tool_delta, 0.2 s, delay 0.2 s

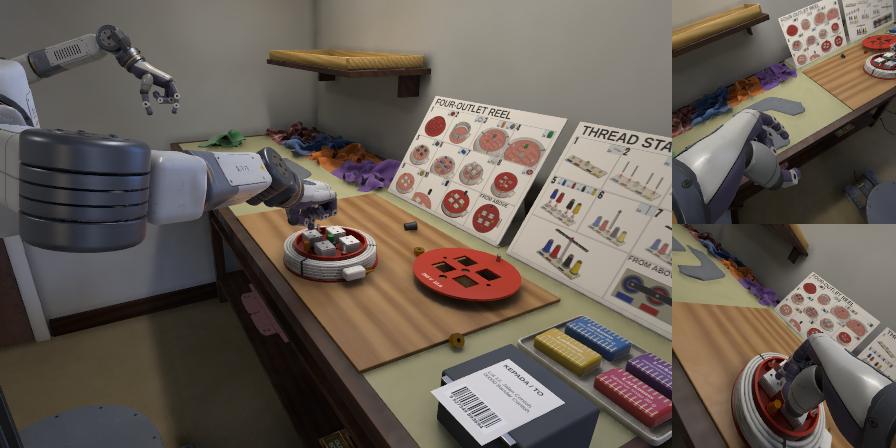R -47 347 808, 12 94 33, 54 -34 77, 0, tips 21 44 80, 18 47 124, 6 44 74, -10 40 66, -22 38 59. L -481 195 1263, 11 93 -36, -95 -2 -32, 27, tips 15 -14 124, 21 -77 125, 6 -34 76, -9 -32 67, -20 -34 61. Base. Camera 1225, 0 39 92, 100 0 0

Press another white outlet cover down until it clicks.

R498494516500500500500t500500500i500500500m500500500r500499501l501500501 L500500500500500500499t500500500i500500500m500500500r500500501l501500501
